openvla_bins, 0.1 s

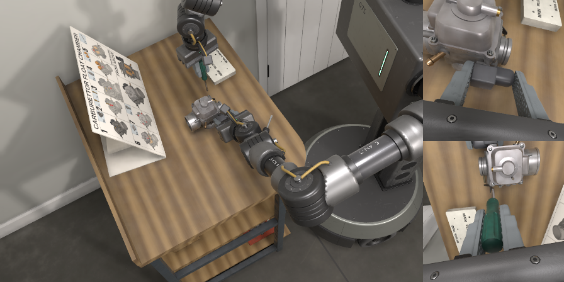R -28 -211 1280, 12 49 86, -79 57 -21, 18. L 43 -74 1373, -32 -32 89, 87 -48 14, 50. Base. Camera 1989, -12 -49 -86

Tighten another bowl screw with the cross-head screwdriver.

129 131 134 129 133 136 19 128 128 128 128 128 128 95 128 128 128
